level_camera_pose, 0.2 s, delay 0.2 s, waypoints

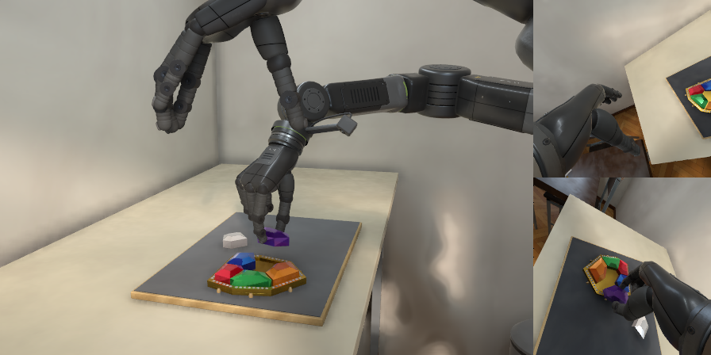R 4 255 751, 0 100 0, -66 1 -75, 15, tips 15 26 124, 16 66 125, 6 45 63, -10 42 56, -22 42 51. L -30 44 465, 0 100 0, 99 0 -13, 96, tips 15 12 123, 21 -106 124, 4 -106 125, -13 -107 122, -28 -104 102. Camera 321, 0 22 98, 100 1 0
R501564438500600500434501425015t500500500i500500500m500500500r500500500l500500500 L492511366500600500599500487096t500500500i500500500m500500500r500500500l500500500

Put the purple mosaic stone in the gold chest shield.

R500566431500600500455500411001t502518495i502483495r500499501 L493511366500600500599500487096
